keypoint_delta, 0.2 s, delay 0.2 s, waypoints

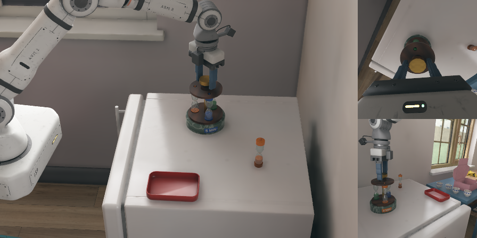R 67 1014 1526, 0 100 0, 63 0 -78, 50. Camera 1174, -1 60 80, 100 2 0

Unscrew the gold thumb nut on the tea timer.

R499500500515500486486499514
